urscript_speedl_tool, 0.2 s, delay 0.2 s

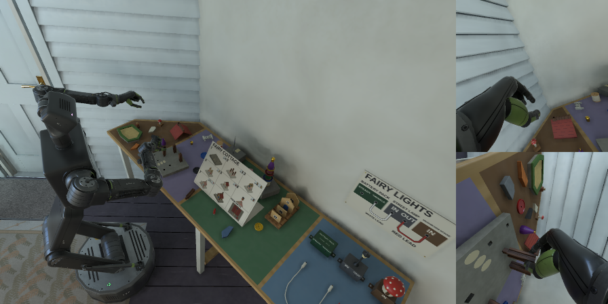R -337 1208 1238, 65 64 42, -57 4 82, 5, tips 16 32 124, 16 60 126, 7 45 63, -10 43 56, -22 42 51. L -476 974 1380, 64 74 21, -51 61 -60, 8, tips 15 -30 124, 15 -63 126, 6 -44 74, -10 -40 66, -21 -39 60. Base. Camera 2102, 5 70 71, 100 -7 0

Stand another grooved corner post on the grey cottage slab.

speedl(in_tool([0.019, -0.003, 0.000, -0.02, -0.10, 0.03]), a=5) # right
rq_move(255) # right
set_thumb([0.000, 0.000, 0.000]) # right
set_index([0.000, 0.000, 0.000]) # right
set_middle([0.000, 0.000, 0.000]) # right
set_ring([0.000, 0.000, 0.000]) # right
set_little([0.000, 0.000, 0.000]) # right
speedl(in_tool([0.000, 0.000, 0.000, 0.00, 0.00, 0.00]), a=5) # left
rq_move(233) # left
set_thumb([0.000, 0.000, 0.000]) # left
set_index([0.000, 0.000, 0.000]) # left
set_middle([0.000, 0.000, 0.000]) # left
set_ring([0.000, 0.000, 0.000]) # left
set_little([0.000, 0.000, 0.000]) # left
set_base([0.000, 0.000, 0.00])
